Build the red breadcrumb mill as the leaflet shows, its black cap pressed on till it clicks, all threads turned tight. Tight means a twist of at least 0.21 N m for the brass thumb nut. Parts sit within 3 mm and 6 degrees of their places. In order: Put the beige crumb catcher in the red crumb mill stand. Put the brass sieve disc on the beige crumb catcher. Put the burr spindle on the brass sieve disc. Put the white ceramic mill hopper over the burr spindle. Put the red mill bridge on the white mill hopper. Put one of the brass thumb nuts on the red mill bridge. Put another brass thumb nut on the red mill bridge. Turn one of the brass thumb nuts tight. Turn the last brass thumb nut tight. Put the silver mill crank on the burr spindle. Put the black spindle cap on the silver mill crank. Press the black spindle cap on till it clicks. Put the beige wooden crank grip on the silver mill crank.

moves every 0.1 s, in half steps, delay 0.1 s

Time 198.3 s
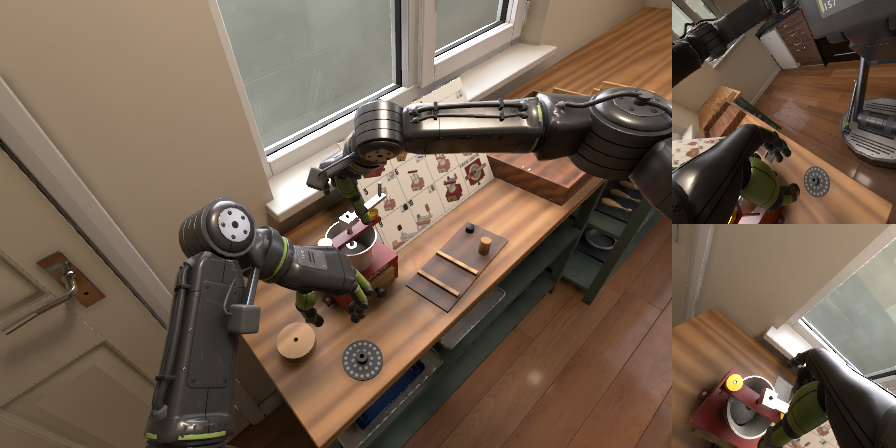C544 R489610380503600506439497579071t515488623i515605623m506543576r490540566l479539559e579568349 L484615323500600502402500480038t514480625i524427626m506426625r490460566l479461559e458592251

hold
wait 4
R515498507497502504500t500510501i500483502
R531498519494506509500t500512501i500482502e534502514
R555498535492510515500t500514501i500485501e563506522
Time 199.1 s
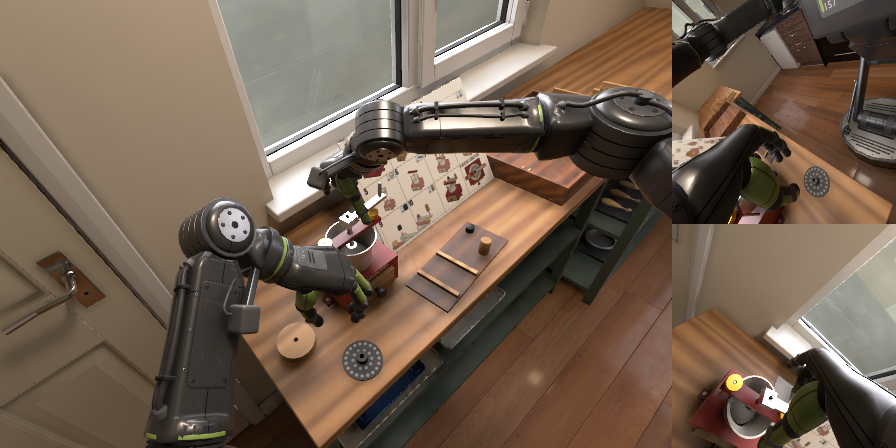C544 R490610381502600506439497579067t515490624i515602624m506543575r490540566l479539559e581569349 L484615323500600502402501480038t514480625i524427626m506426625r490460566l479461559e458592251

R573496548489514520500t500513500i500488500e579514527
R586498556484516524500t500513500i500488500e591522525
R590500559484516526500t500512500i500488500e594526519
R592506557484516526500t500511500i500489500e597530512
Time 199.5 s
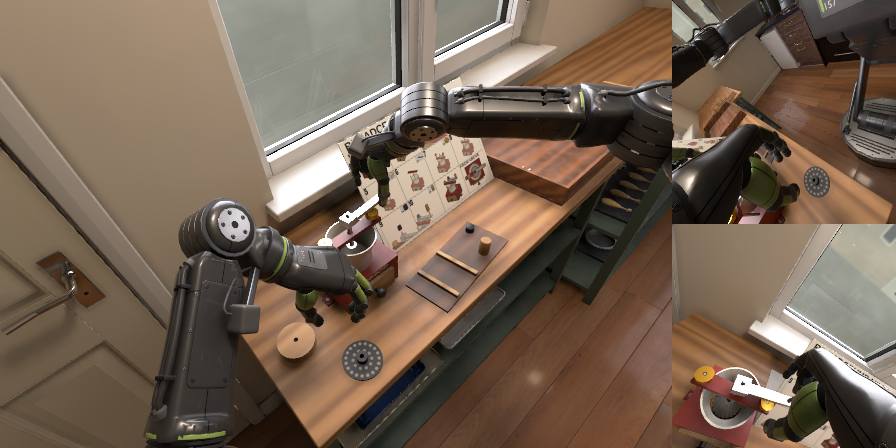C544 R504610390488599498448496585039t515508624i515581625m506543575r490540566l479539559e598571354 L484615323500600502402501480038t514480625i524427626m506426625r490460566l479461559e458592251

R591514553486516526500t500510500i500495500e592530505
R592526545486516524500t500505500i500499500
R591536537488516524500t501504499i501492498m500500499r500500499
R589548527490514523500t500502500i500498500m500501500r500499500
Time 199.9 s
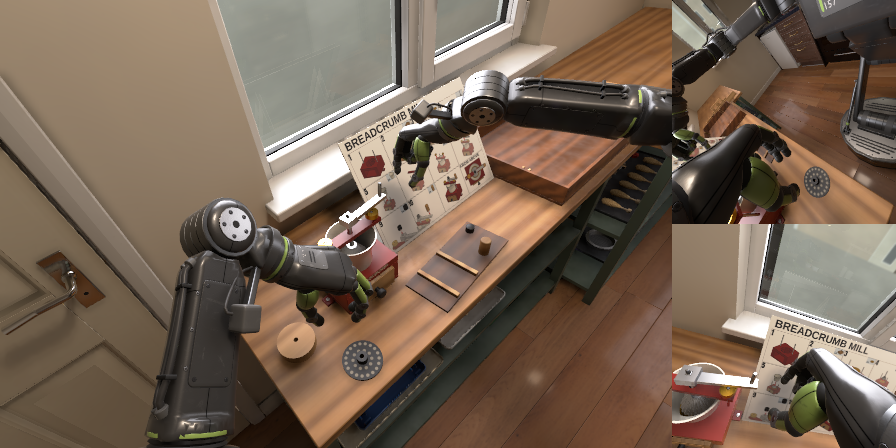C544 R523613402468594489460497591023t515520624i515573626m506543574r490540566l479539559e620578356 L484615323500600502402500480038t514480625i524427626m506426625r490460566l479461559e458592251

R586558518491512521500t500505499i500494499r500500499
R581564513493512519500t501514497i501487497m500500497r500500497l500500498
R578568509495512519500t500503500i500497500m500499500r500501500l500499500
R578568507495512517500t499497501i499506501m500500501r500500501l500500501
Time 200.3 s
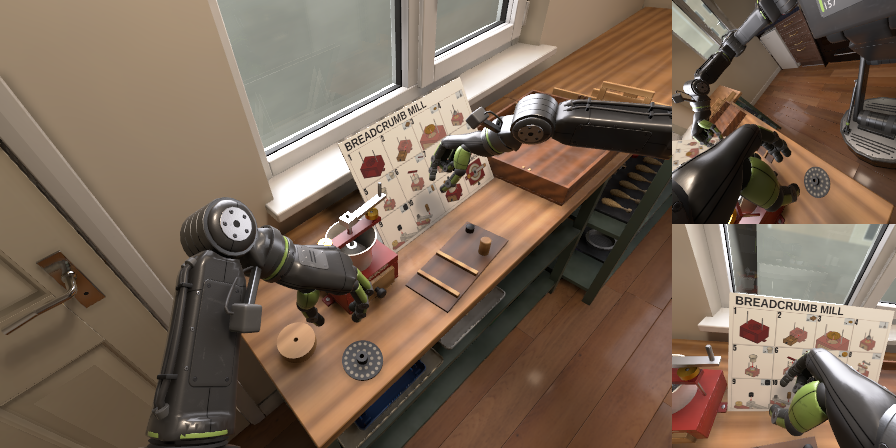C544 R542625408452587487470497595013t515526623i516564624m506544573r490540565l479539559e639586351 L485615323500600502402500480038t514480625i524427626m506426625r490460566l479461559e458592251

R580568507493512517500t499493502
R578568507493510519500
R578570509495510519500
R570564507495510517500
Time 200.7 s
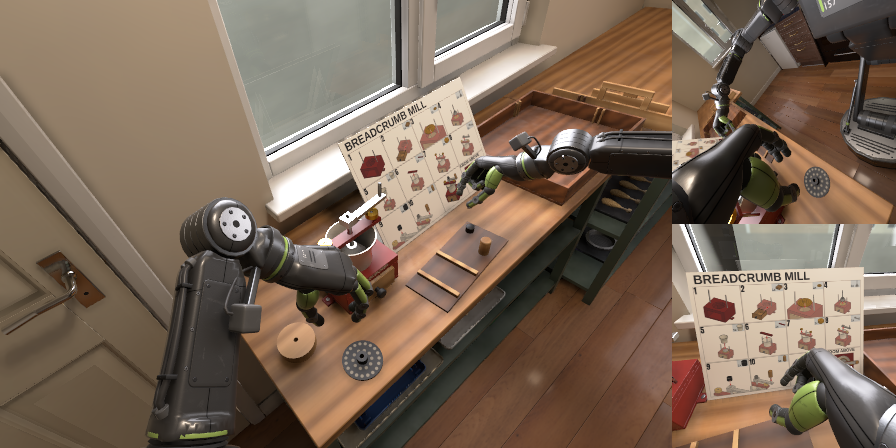C544 R559641410439578488478498598018t515524624i515570625m506544574r490540566l479539560e652590344 L484615323500600502402500480038t514480625i524427626m506426625r490460566l479461559e458592251

R564556504495510515500
R548538504496508510500
R530524503499504506500
R514510500499502504500
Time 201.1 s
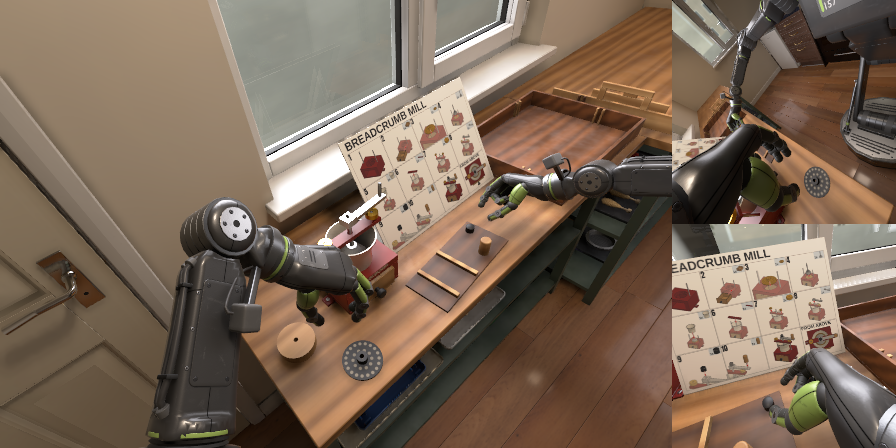C544 R572653412430571490486499599019t515523624i515570625m506544574r490540566l479539560e657593340 L485615323500600502402500480038t514480625i524427626m506426625r490460566l479461559e458592251

hold
hold
hold
hold
hold
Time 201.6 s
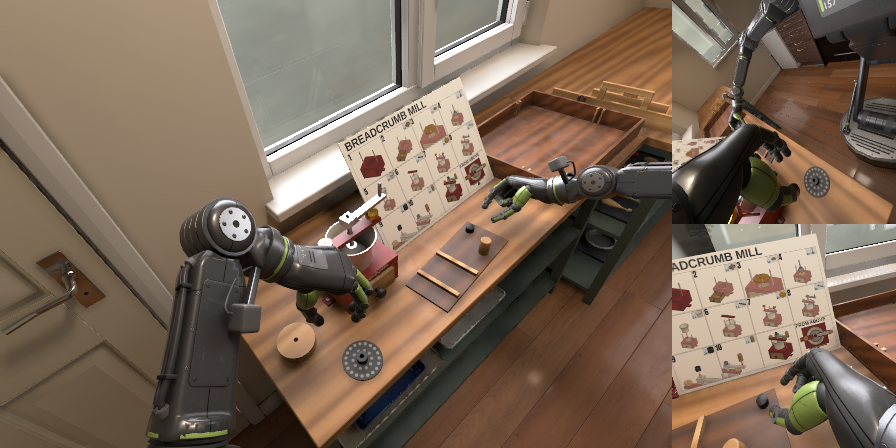C544 R574655412428569491486499599019t515523624i515570625m506544574r490540566l479539560e658594339 L484615323500600502402500480038t514480625i524427626m506426625r490460566l479461559e458592251

R497496495
R495496493
hold
hold
hold
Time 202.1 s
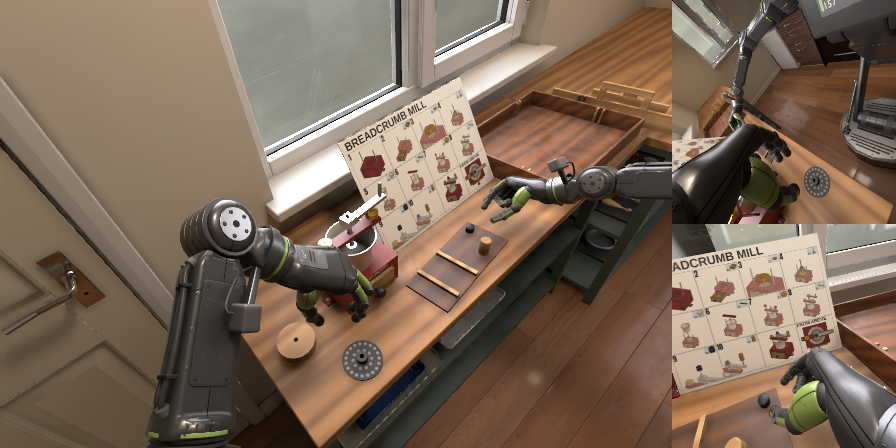C544 R573655412428569491486499599019t515523624i515570625m506544574r490540566l479539560e658594339 L484615323500600502402500480038t514480625i524427626m506426625r490460566l479461559e458592251

R492502497
R485510495
R477520494
R471528493e475510514
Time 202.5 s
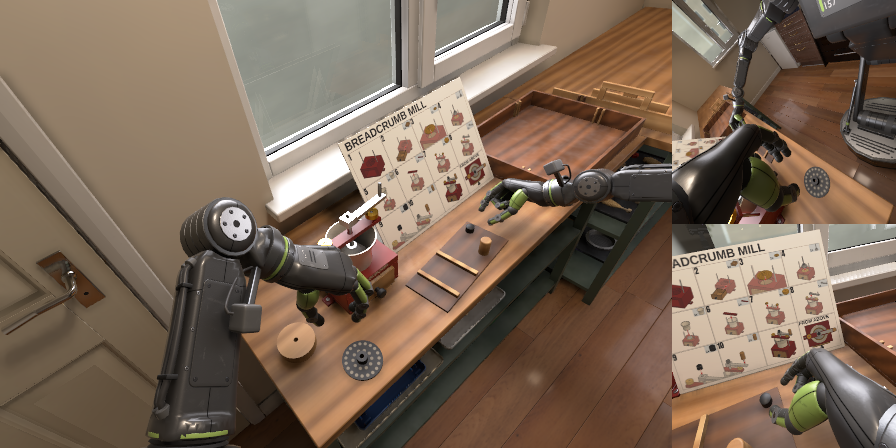C544 R571657412428569491486499599019t515523624i515570625m506544574r490540566l479539560e657595340 L484615323500600502402500480038t514480625i524427626m506426625r490460566l479461559e458592251

R467530493e469510519
R468526495e471512516
R477520494e476512512
R485512493e485508508
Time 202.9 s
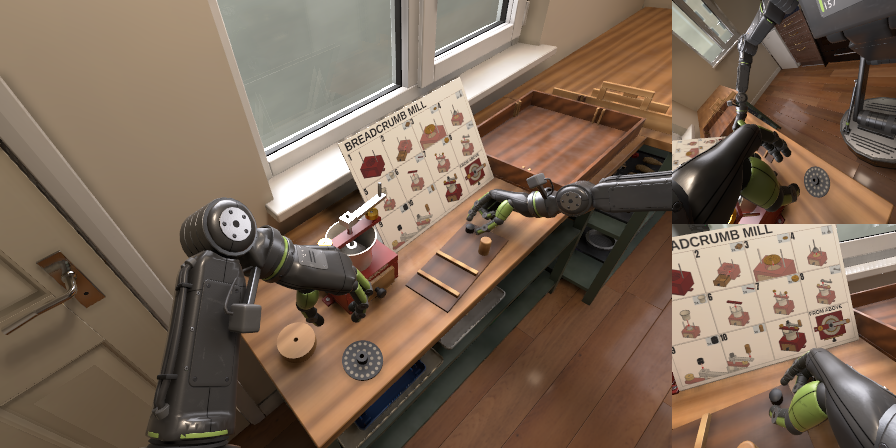C544 R565664411428569490486500599019t515523624i515570625m506544574r490540566l479539560e651597343 L484615323500600502402500480038t514480625i524427626m506426625r490460566l479461559e458592251

R492502497e491504505
Re493502505
hold
R499498496t500507500i500495500
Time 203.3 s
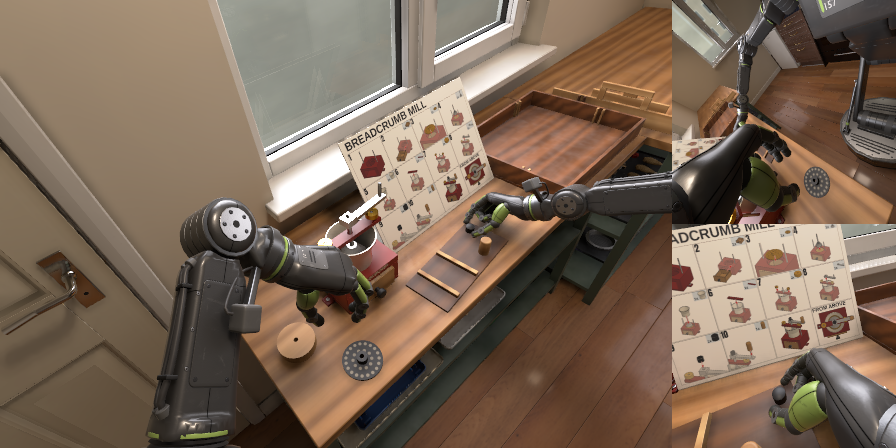C544 R563665411428569491486499599019t515523624i515570625m506544574r490540566l479539560e649598344 L484615323500600502402500480038t514480625i524427626m506426625r490460566l479461559e458592251

Rt500513500i501489500
Ri501489500
Rt499504499i500497499l500500499
Rt500507497i501494497m500500497r500500498l500500498
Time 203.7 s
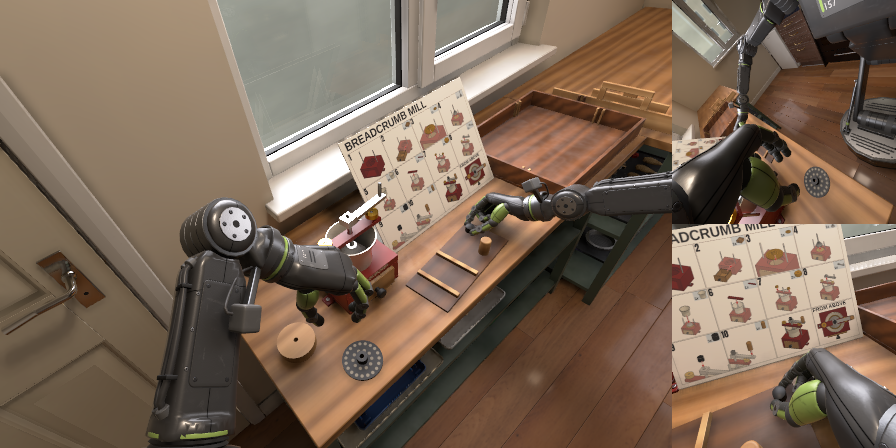C544 R563665411428569491486500599007t516531625i516563626m506544574r490540566l479539560e649597344 L484615323500600502402500480038t514480625i524427626m506426625r490460566l479461559e458592251

Rt499505498i500496498r500500497l501500497
Rm500500497
Rt499504499i500497500m500500497r500500497l500500498
Rm500500497l500500498
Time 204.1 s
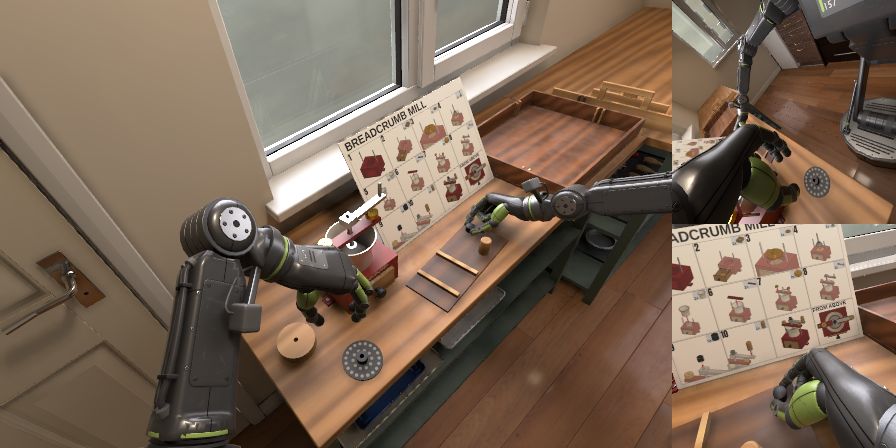C544 R563665411428569491486500599007t516531624i515563625m506544571r490540563l479539557e649597344 L484615323500600502402500481038t514480625i524427626m506426625r490460566l479461559e459592251

Rr500501498l500501498
hold
hold
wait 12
R498480498
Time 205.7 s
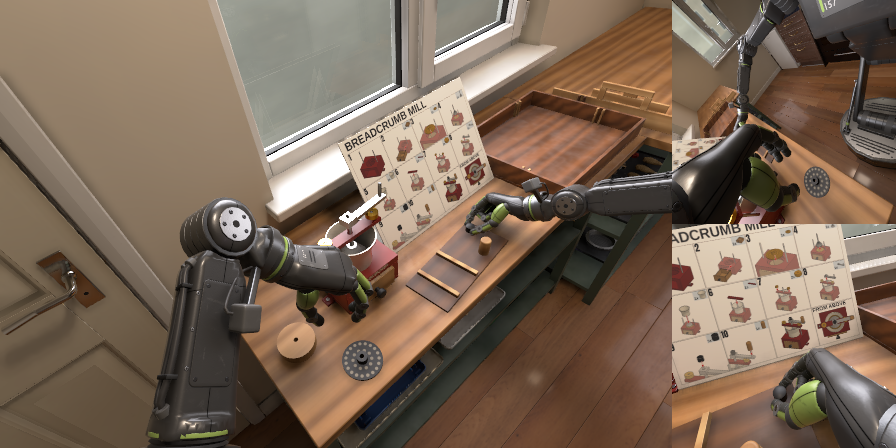C544 R563665411428569491486499599007t516531624i515563625m506544569r491541561l479540555e649597344 L484615323500600502402500480038t514480625i524427626m506426625r490460566l479461559e458592251

R497460495500498500500
R486438488500496500500e501454508
R469428477500492498500e499448508
R451422468500488498500e497462506
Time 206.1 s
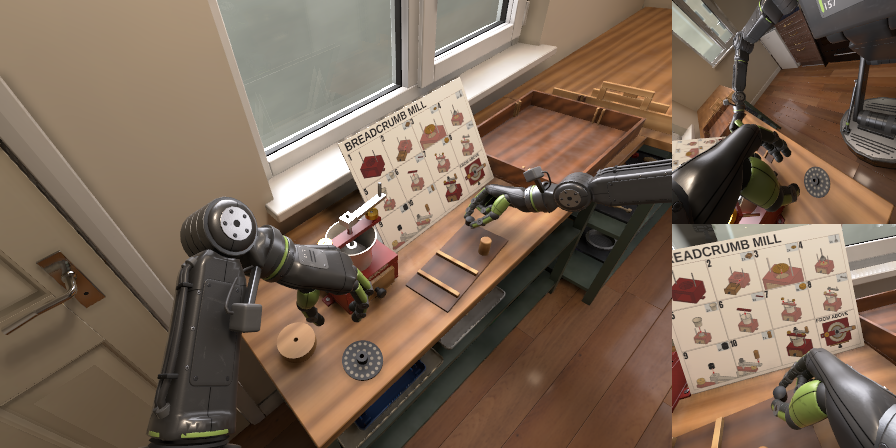C544 R561656410429569489484500599007t515531624i515563625m506544569r491541561l479540555e650592345 L485615323500600502402500481038t514480625i524427626m506426625r490460566l479461559e458592251

R436426457500486500500e493478505
R431426452500484500500e489480508
R429426452500484500500i501496499m500500499
R431428452500484500500t501504499i501495498
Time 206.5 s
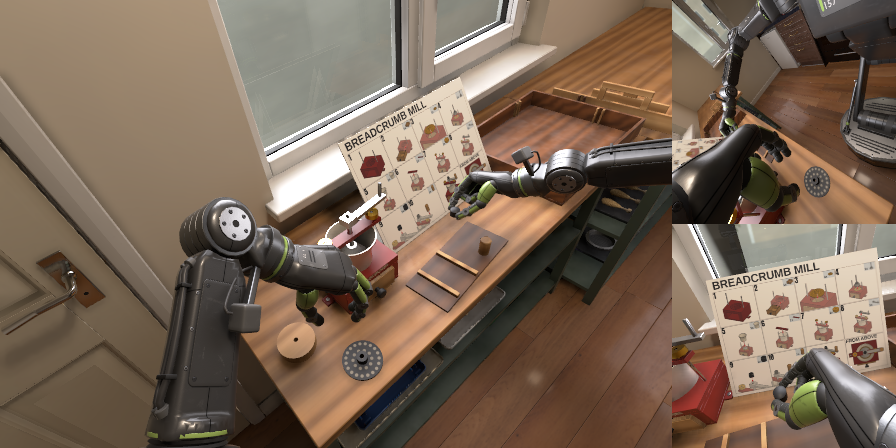C544 R548640401431570481473500596007t515531624i515563625m506544569r491541561l479540555e649585346 L484615323500600502402500480038t514480625i524427626m506426625r490460566l479461559e458592251

R428424454500482502500i501496499r499501499
R430426454500482502500i500496499
R430428454500484500500
R430428454500484500500e459472516
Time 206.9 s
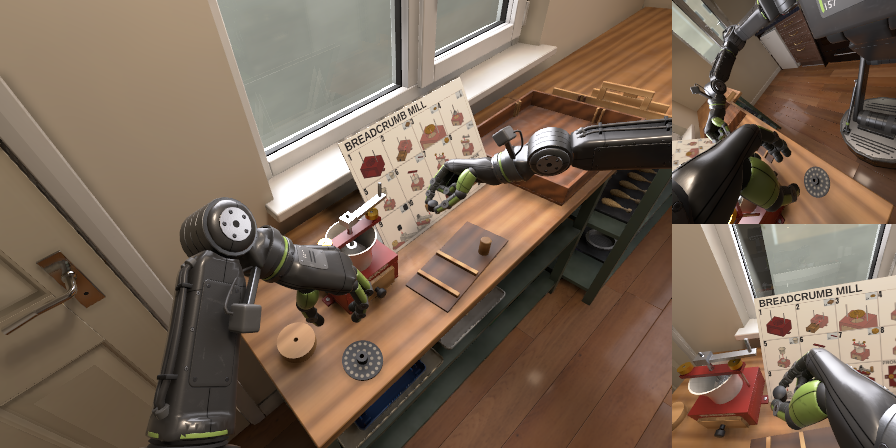C544 R533624391433569473461499592007t516531624i515563625m506544568r490542560l479541555e644581349 L484615323500600502402500481038t514480625i524427626m506426625r490460566l479461559e458592251

R428428456500484500500
R421436461500482500500
R412448469500482500500
R404466482500484500500
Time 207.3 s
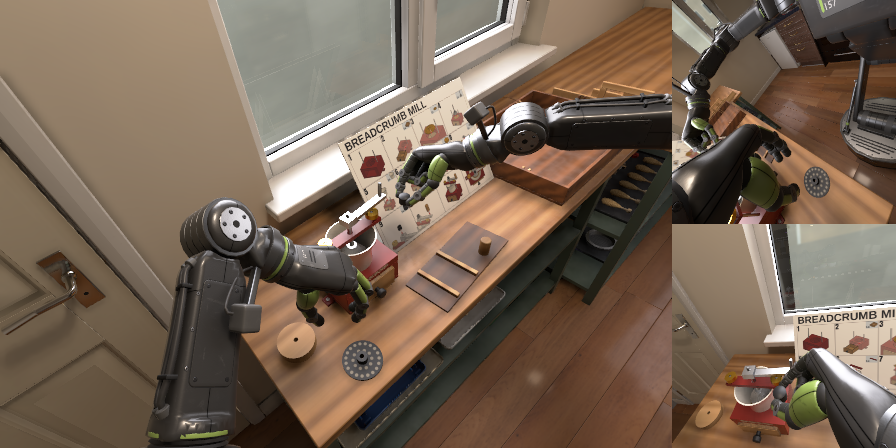C544 R516610382438569464450500586007t516531624i515563625m506544568r490542560l479541555e633576353 L484615323500600502402500481038t514480625i524427626m506426625r490460566l479461559e458592251

R398482492500484500500
R401496498500484500500
R415506500500488502500
R449518500502494502500t500505499i501495499e441514499
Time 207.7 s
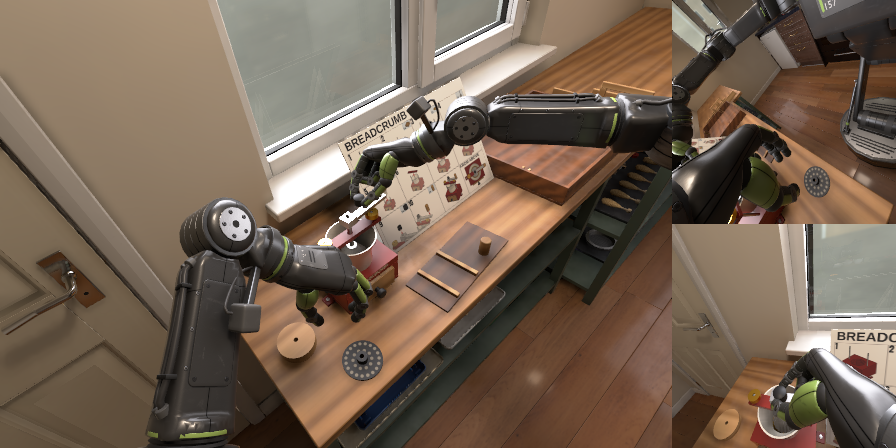C544 R495607381443569456439500579007t516531624i515563625m506544568r490542560l479541555e611577356 L484615323500600502402500481038t514480625i524427626m506426625r490460566l479461559e459592251

R484526499t500506499i501494499m500500499r500500499l500500499
R502516498t500505499i501495499m500500498
Rt500504499i500496499m500500499
hold
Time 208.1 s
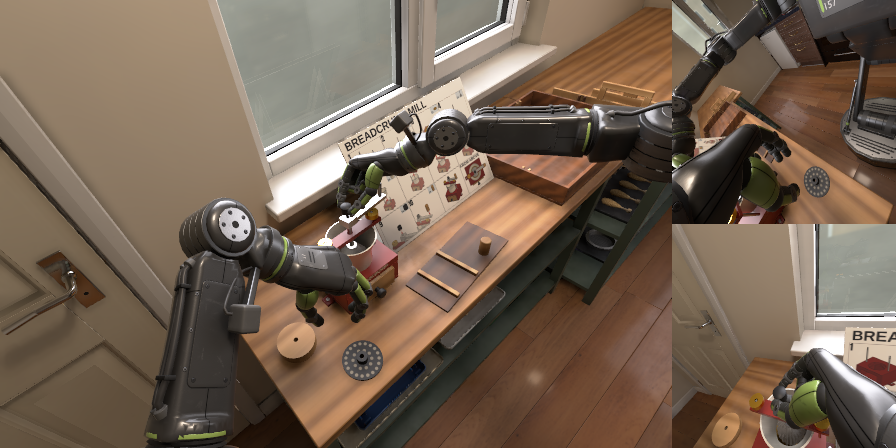C544 R490612381443569456438499578007t516531624i516563625m506544566r490542559l478541554e604579356 L484615323500600502402500480038t514480625i524427626m506426625r490460566l479461559e458592251

Rm500500501r500500501l501500501
hold
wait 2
R502496498
hold
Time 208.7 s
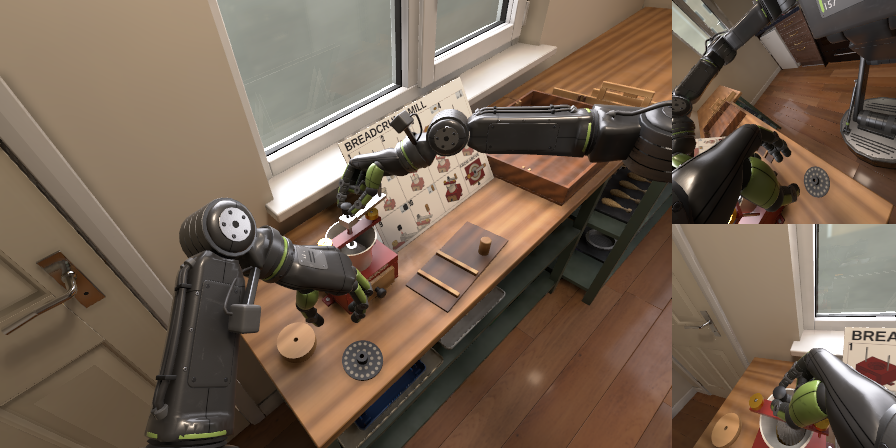C544 R490612382443569456438499579007t516531624i515563625m507544567r490541560l479541555e605579356 L484615323500600502402500480038t514480625i524427626m506426625r490460566l479461559e458592251

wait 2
R501500496
R501504496
R501508496
R501508496
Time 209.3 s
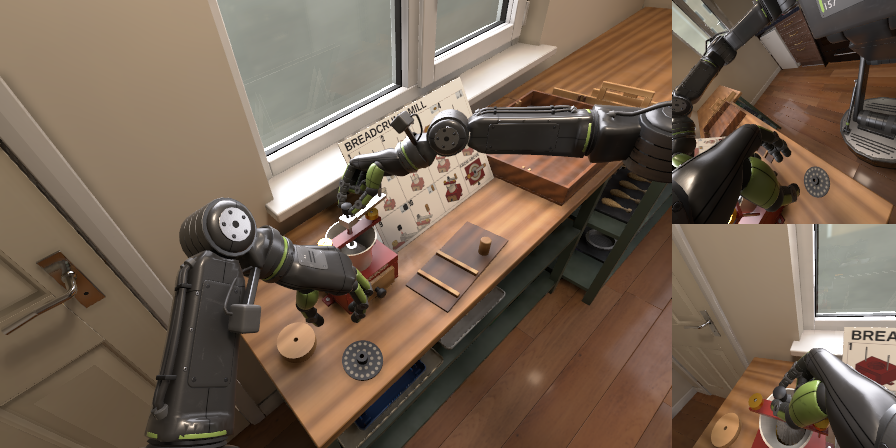C544 R491612382443569456438499579007t516531624i515563625m507544567r490541560l479541555e605579356 L484615323500600502402500480038t514480625i524427626m506426625r490460566l479461559e458592251

R501506496
R501506496
R501506496
R501506496
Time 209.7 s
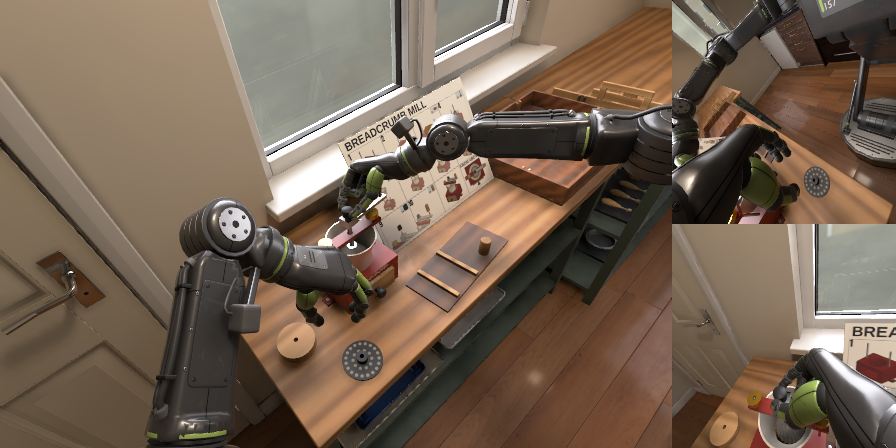C544 R491615382443569456438499579007t516531624i515563625m507544567r490541560l479541555e605581356 L484615323500600502402500480038t514480625i524427626m506426625r490460566l479461559e458592251

R500504498
hold
hold
hold
hold
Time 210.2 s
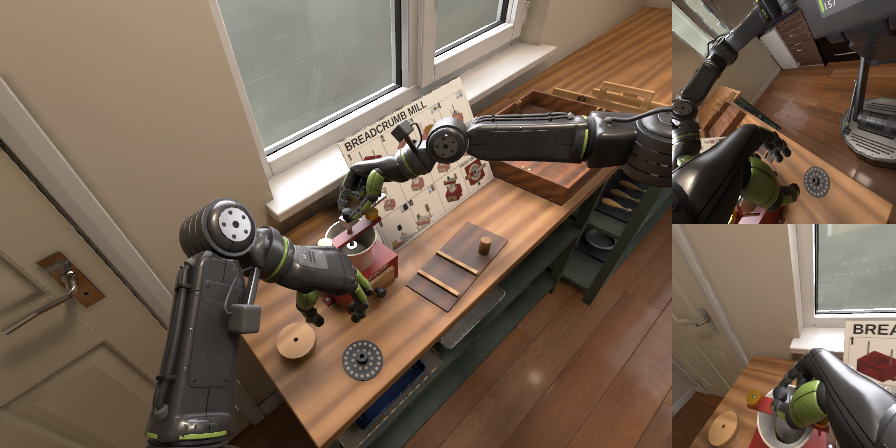C544 R491616382443569456438499579007t516531624i515563625m507544567r490541560l479541555e605581356 L484615323500600502402500480038t514480625i524427626m506426625r490460566l479461559e458592251

R503500496
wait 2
Ri501495499
Rt500505499i501494498r500500499l500500499
Rt500506499i501493498m500500499
Rt500503499i500497499
Rt499500500i500501500m500500501r500500501l500500501
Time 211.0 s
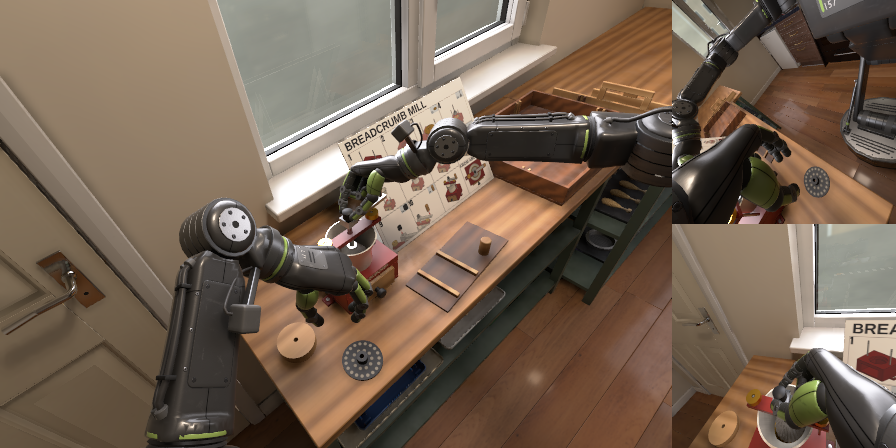C544 R491616382443569456438499579007t516531624i516562625m507544567r490541560l478541554e605581356 L484615323500600502402500480038t514480625i524427626m506426625r490460566l479461559e458592251

R502498498t500498500i500503500m500500501r500500501
Rt500496500i500505500
R504492501t500494500i500506500m500500502r500500501l501500501
R510484504t499495500i499504500m500499503r500499503l501499503
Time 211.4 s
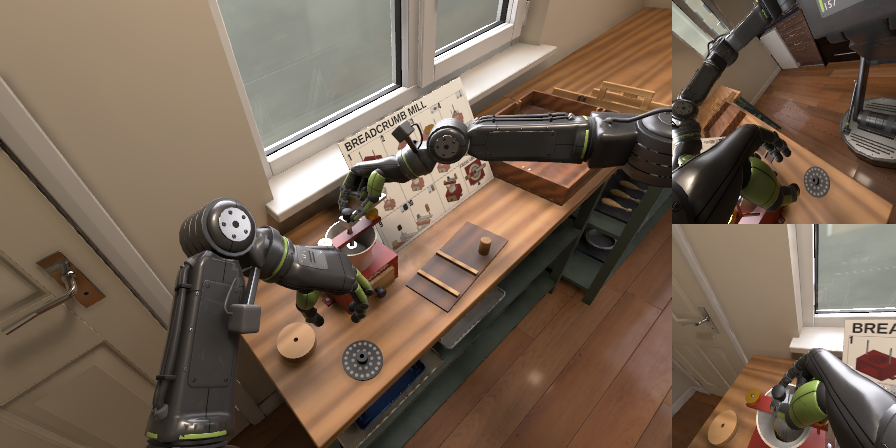C544 R491616382443569456438499579010t516529624i516565625m507544568r490541560l478541555e605581356 L484615323500600502402500481038t514480625i524427626m506426625r490460566l479461559e458592251

R518468511m500499504r500498503l501498503
R526450516m500499503r500499503l500499503
R524438514m500500502r500500502
R513432506m500500502r500500502
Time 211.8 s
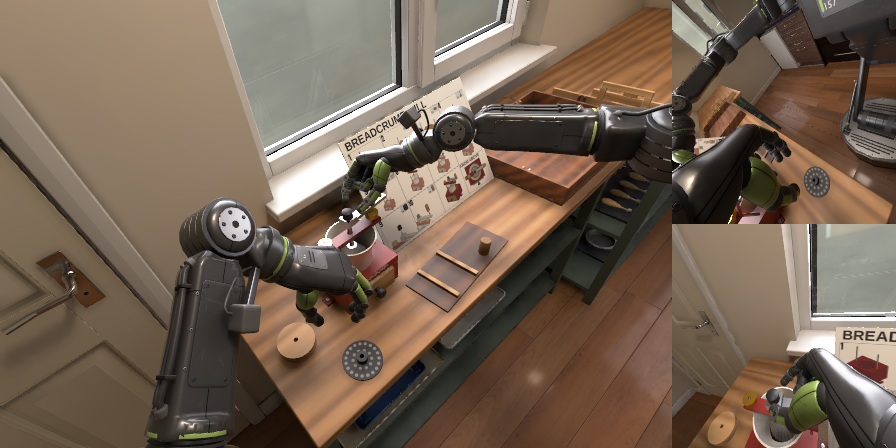C544 R494610385443569456438499579017t515524624i515569625m507543571r490540564l479539558e608580356 L484615323500600502402500480038t514480625i524427626m506426625r490460566l479461559e458592251

R504438501l500500501
R499456496m500501502r500500501e490480498
R499474496e492486499
Re494494499
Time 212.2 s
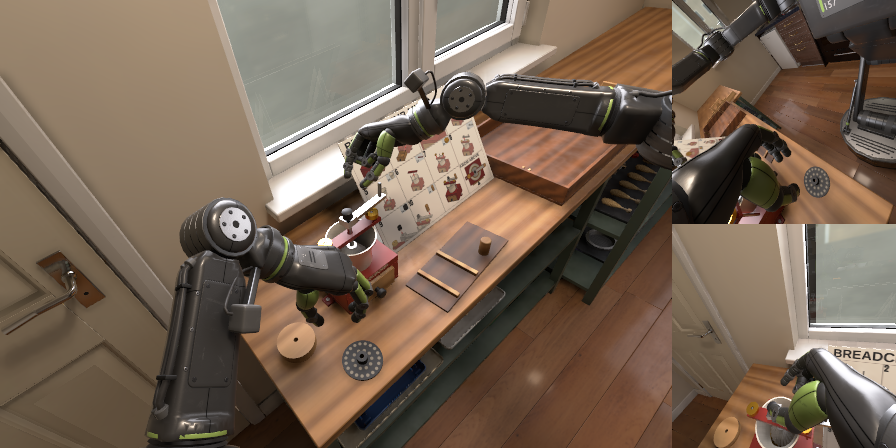C544 R496598386443569456438499579017t515524624i515570625m507543573r490540566l478539559e608575356 L484615323500600502402500480038t514480625i524427626m506426625r490460566l479461559e458592251

hold
hold
hold
hold
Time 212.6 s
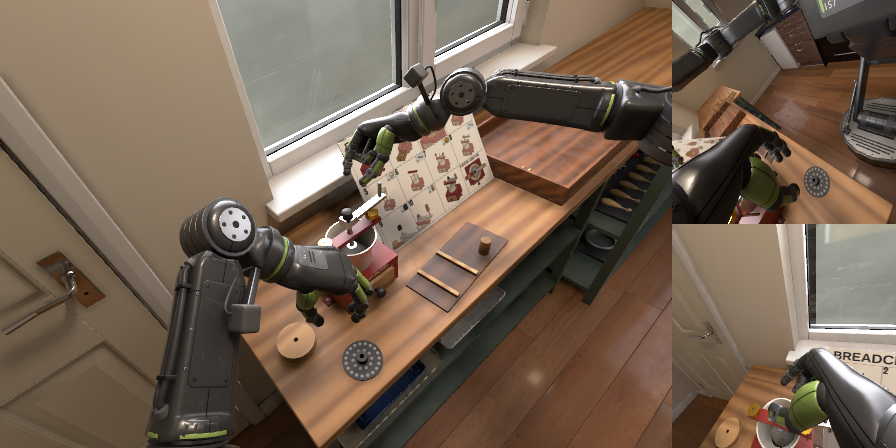C544 R496597386443569456438499579017t515524624i515570625m507543574r490540566l478539560e608574356 L484615323500600502402500480038t514480625i524427626m506426625r490460566l479461559e458592251

hold
R499496496
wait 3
Rt504502500i500504501m499500501
Rt527514498i499521500m499502517r500500505l501500501
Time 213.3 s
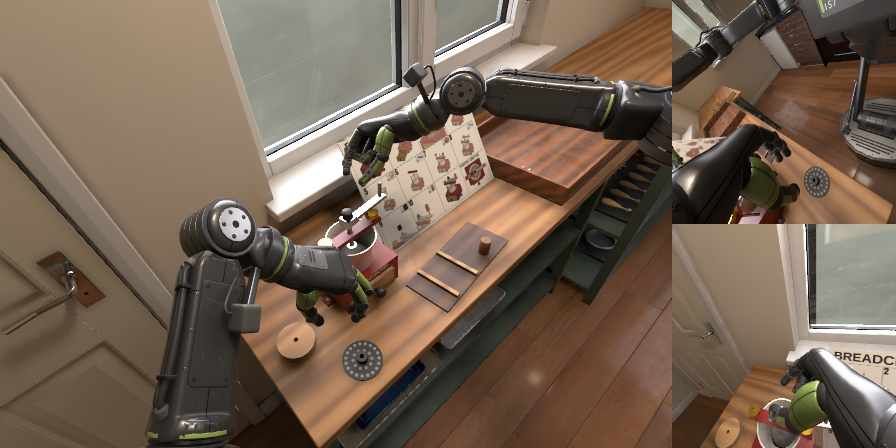C544 R496597386443569456438499579017t515524624i515570625m507543574r490540566l478539560e608574356 L484615323500600502402500481038t514480625i524427626m506426625r490460566l479461559e458592251

Rt547534486i501546492m497527544r498509535l500501516
Rt546552469i508557480m496579544r494552554l492522540
Rt521559457i509547476m499605508r492596530l483565536
Rt495548462i508525483r495588500l479578509
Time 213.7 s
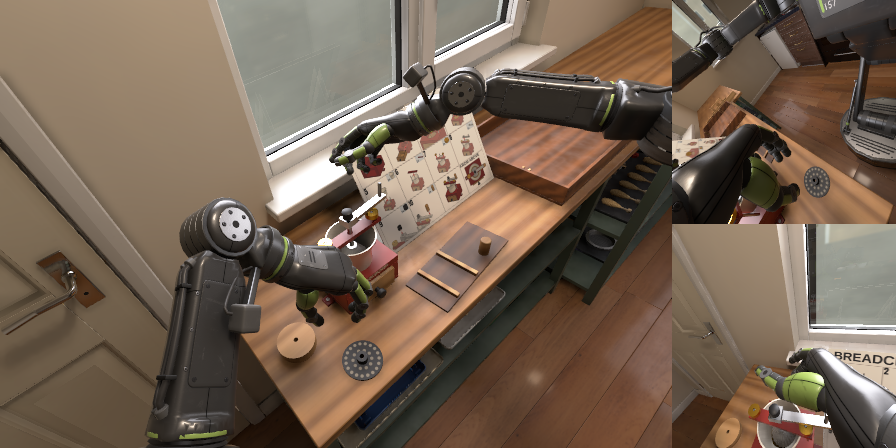C544 R496597386443569456438499579029t568565604i519623614m502595627r486568617l476549591e608574356 L484615323500600502402500480038t514480625i524427626m506426625r490460566l479461559e458592251

Rt487528478i506509492l486557487
Rt494509492i502499502m501506494
Rt497494506i495478517m500480513r500495504l499504497
Rt493478513i491445527m499432519r502457516l503479512
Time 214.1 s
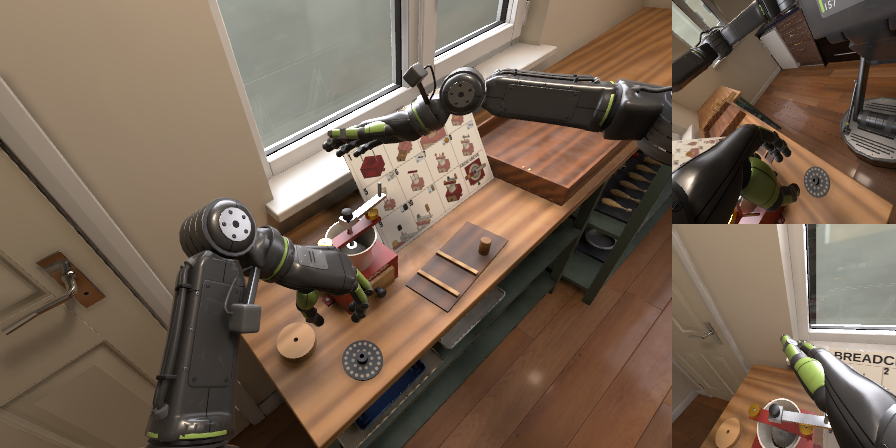C544 R496597386443569456438499579027t560601575i525637604m504650606r483638605l458619589e608574356 L484615323500600502402500480038t514480625i524427626m506426625r490460566l479461559e458592251

Rt481465512i493423519m501402488r505414497l512442511
Rt470456501i498433505m502422458r506416460l519425480
Rt473465494i500462497m503462453r505451451l515446459
Rt482478494r502487468l510480462
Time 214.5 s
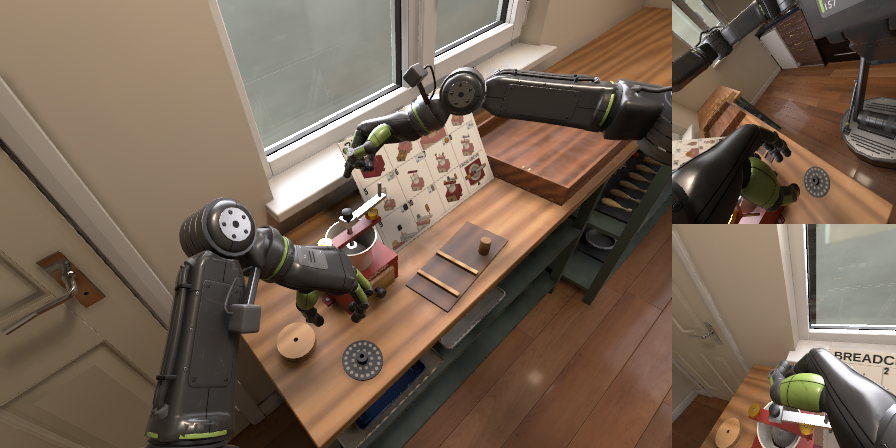C544 R496597386443569456438499579000t536561586i517556627m506547590r489544589l471546588e608574356 L484615323500600502402500480038t514480625i524427626m506426625r490460566l479461559e458592251

Rt491492496i500495499m500499492
Rt495498497m500500498r500500494
R499500494504500499500t498499498r500500495
R497506491511502494500t499498499i500498500l500500499
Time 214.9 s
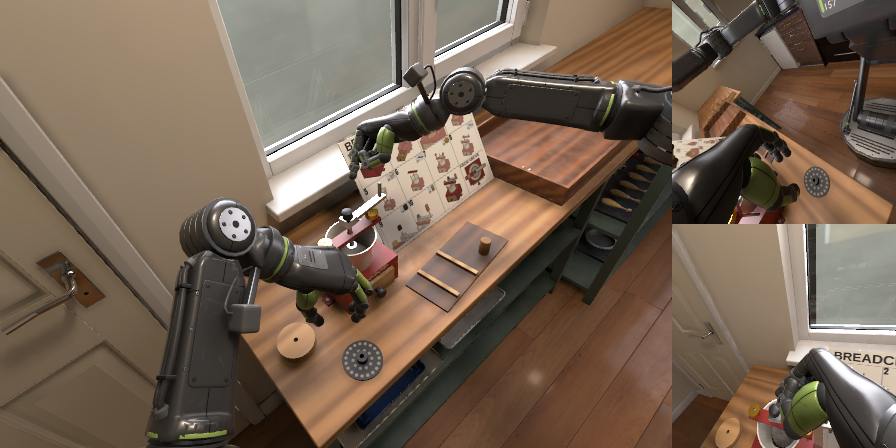C544 R496597386443570456438499579000t522546582i517548624m506544575r490540568l477539560e608574356 L484615323500600502402500480038t514480625i524427626m506426625r490460566l479461559e458592251

R492514487524506488500t499498499i500500501r500500499
R487522480537508482500t499499499
R486528475544508477500
R484530473549510475500i500499500
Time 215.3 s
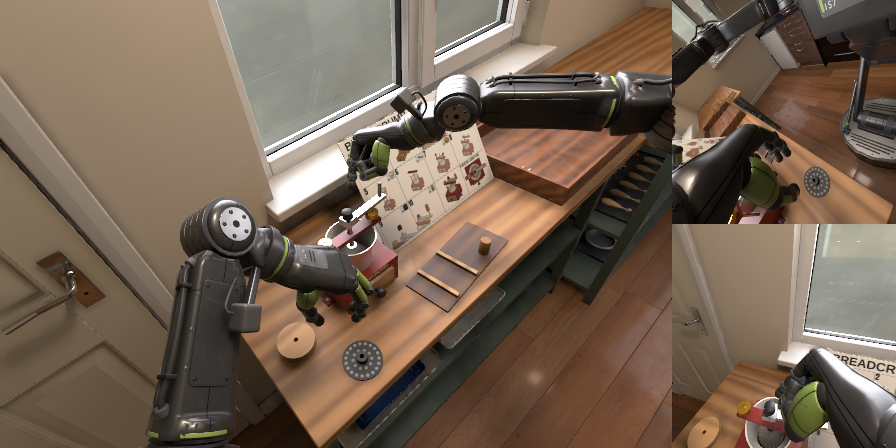C544 R494602383450583474441489580000t521544581i517548624m506544575r490540566l477539560e607568355 L484615323500600502402500480038t514480625i524427626m506426625r490460566l479461559e458592251

R482530473549510475500i500498500
R483530477546510477500i500498500
R487524482540508480500i500501500
R490516486531506487500e461488490
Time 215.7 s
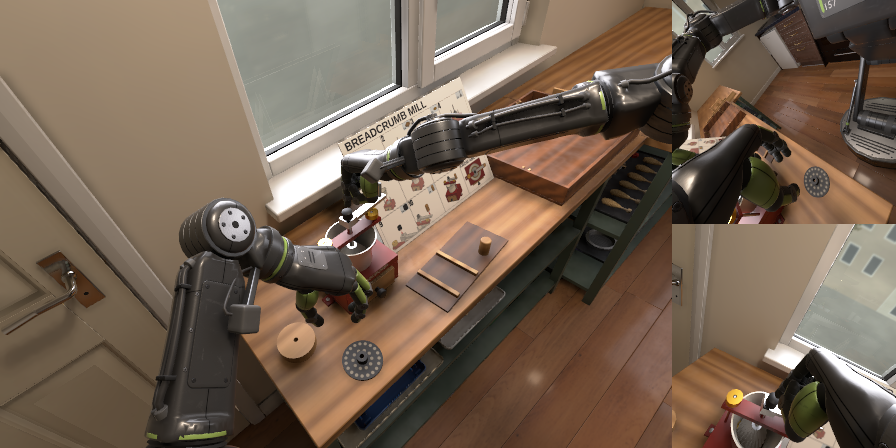C544 R491610380466594509443472577000t521544580i517546624m506544575r490540566l477539560e599561353 L484615323500600502402500481038t514480625i524427626m506426625r490460566l479461559e458592251

R495508491517504493500i500502501
Ri500502501
hold
hold
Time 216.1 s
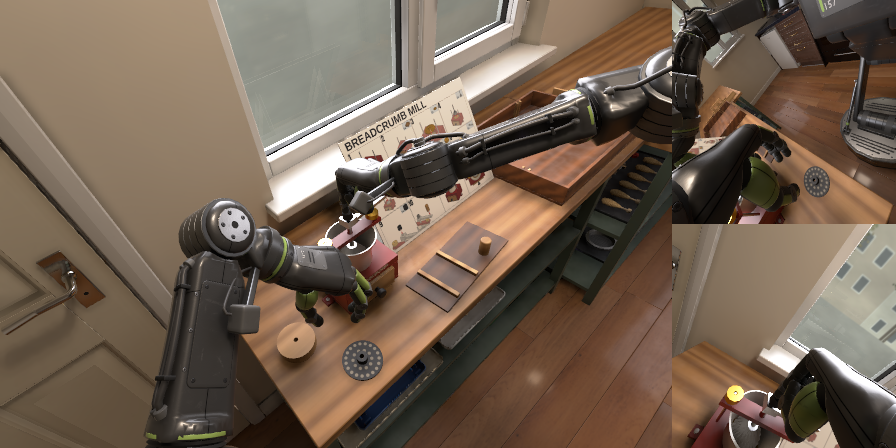C544 R490612379471594519444467575000t521544580i518547624m506544575r490540566l477539560e594559351 L484615323500600502402500480038t514480625i524427626m506426625r490460566l479461559e458592251

hold
hold
R502498500
hold
hold
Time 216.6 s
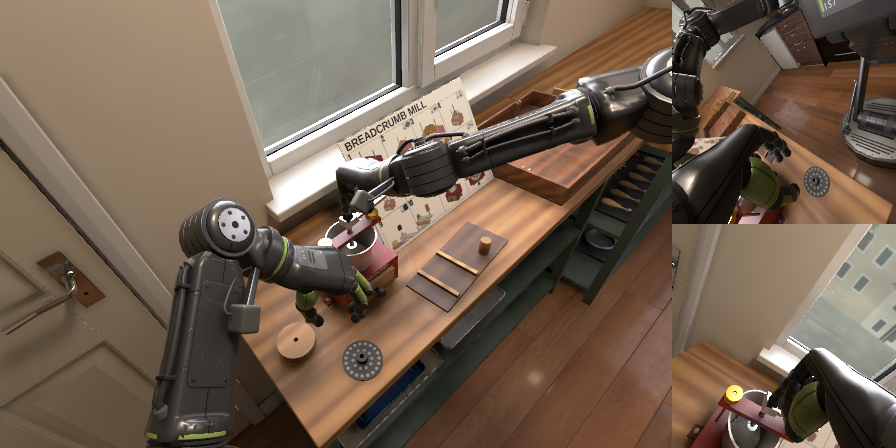C544 R490612379471594519444467576000t521544580i518548625m506544575r490540566l477539560e594559351 L484615323500600502402500480038t514480625i524427626m506426625r490460566l479461559e458592251

R502498498
hold
R503500496
R503510496
R503520496502500500500
R503526496
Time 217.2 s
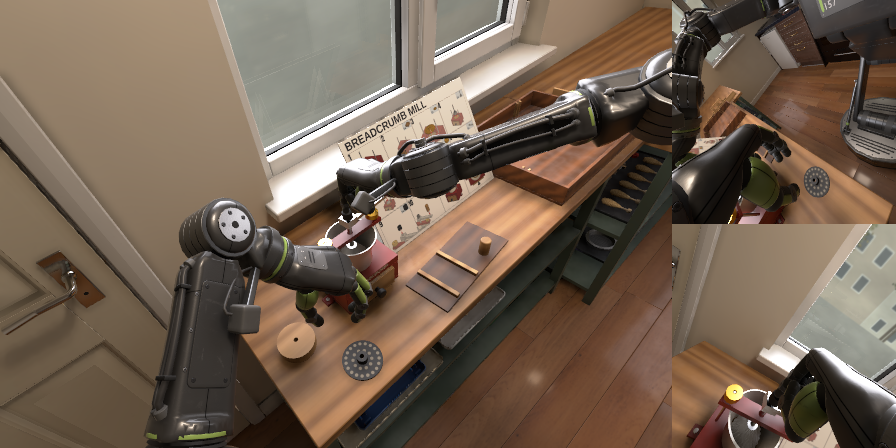C544 R490612379470593520444466575000t521544580i518548625m506544575r490540566l477539560e594560351 L484615323500600502402500480038t514480625i524427626m506426625r490460566l479461559e458592251

R502530498i499500500
R502534500i500498499
R502538500
R502540500497500495500i500497499
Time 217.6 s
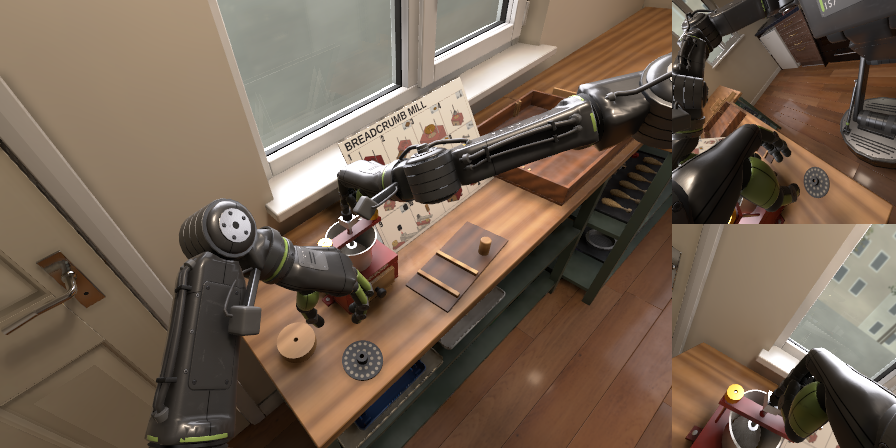C544 R490612379469592521444464575000t521544580i517550625m506544575r490540566l477539560e594561352 L484615322500600502402500481038t514480625i524427626m506426625r490460566l479461559e459592252

R502544500i500499500
R502546500
Ri500496499
R502546502
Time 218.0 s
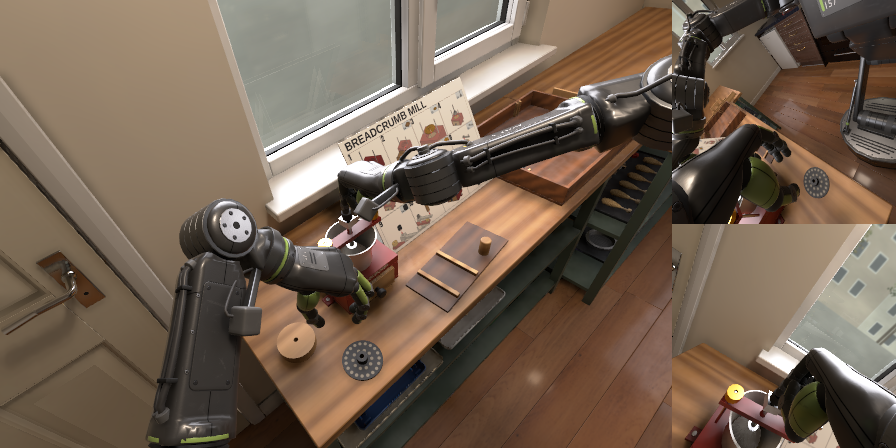C544 R490613379468592522444463574000t521544580i517550625m506544575r490540566l477539560e594562352 L485614322500600502402500481038t514480625i524427626m506426625r490460566l479461559e459592252

hold
Ri501495498
hold
R502542500
R502514500i501495498
R500484502
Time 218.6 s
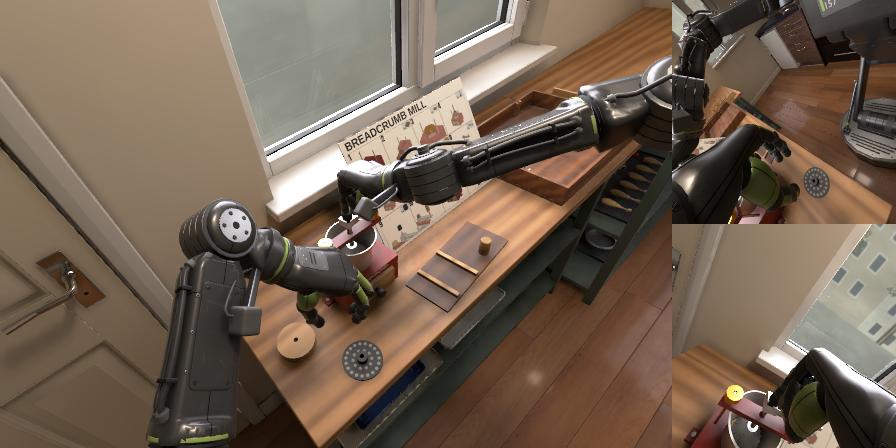C544 R490612379468592522444463574000t521544580i517549625m506544575r490540566l477539560e594562352 L485614322500600502402500481038t514480625i524427626m506426625r490460566l479461559e459592252

R498458502i501493498
R500438498i500498499e502466490
R505444493i500502501
R503462492i499504502
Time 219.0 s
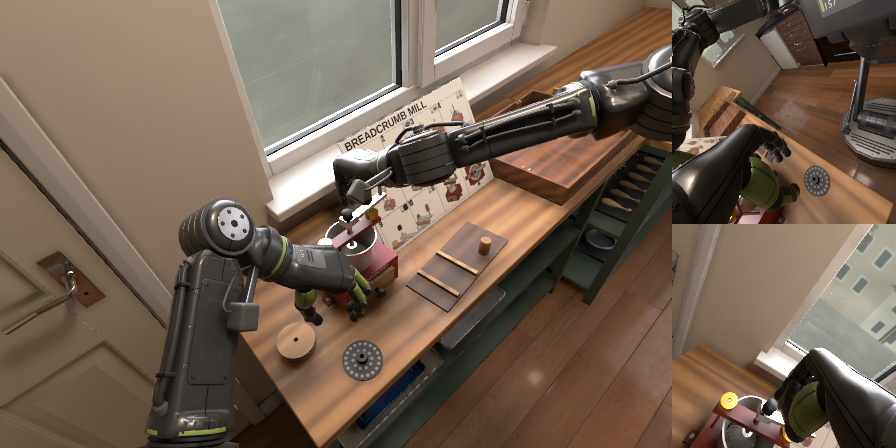C544 R489606380471594520443466575000t521544580i518543623m506544575r490540566l477539560e594557351 L484615323500600501402501480038t514480625i524427626m506426625r490460566l479461559e458592251

R500482498
R500494500
hold
hold
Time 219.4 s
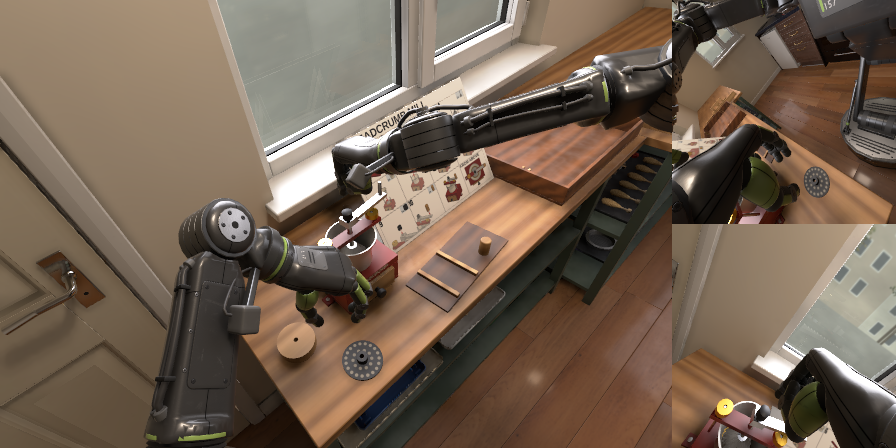C544 R490601379471593520443466575000t521544580i517546624m506544575r490540566l477539560e595555350 L484615323500600502402501480038t514480625i524427626m506426625r490460566l479461559e458592251

Ri500502501
Rt500500507i499510503
Rt498492529i497529505
Rt496469542i498546502l501500500
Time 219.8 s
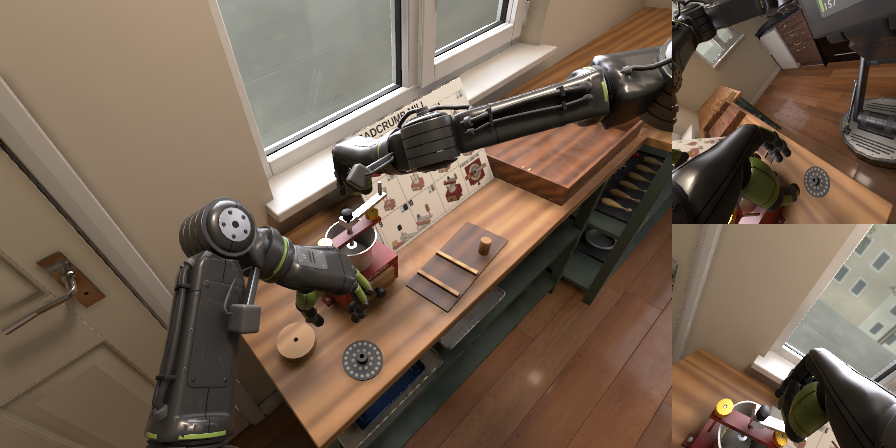C544 R490601379471593520443466575000t521544582i517549625m506544575r490540566l477539560e595555350 L484615323500600502402500481038t514480625i524427626m506426625r490460566l479461559e458592251

Rt495451534i499544498
Rt496453514i500531495l501500500
Rt498473501
Rt499488498
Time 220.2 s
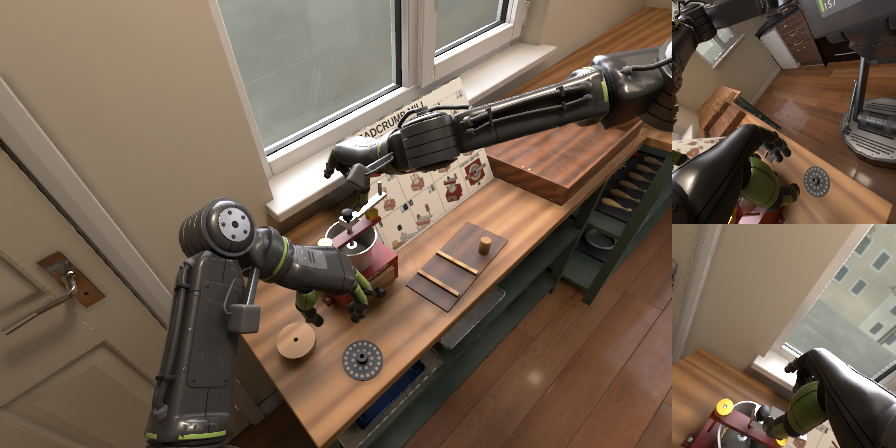C544 R490601379471593520443466575056t516500625i515599626m506544575r490540566l478539560e595555350 L484615323500600502402500480038t514480625i524427626m506426625r490460566l479461559e458592251

hold
hold
R516506499498502502500t500506501i500495501
R537516498493504505500t500511501i500488501
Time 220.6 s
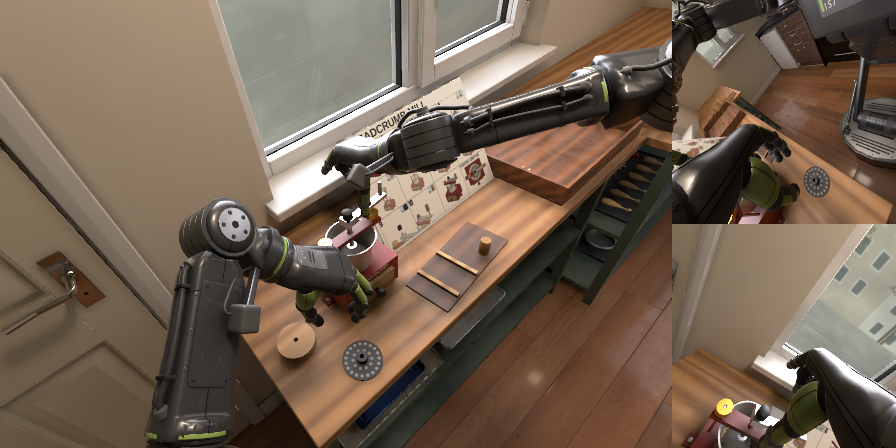C544 R490601379470593520443466575071t515488623i515604624m506544575r490540566l478539560e595555350 L484615323500600502402500480038t514480625i524427626m506426625r490460566l479461559e458592251

R563528498489506508500t500515501i500488501
R583538499486508512500t500512500i500491499e581524515
R598546498482510513500t500511500i500491499
R602546496482510513500t500513500i500489500
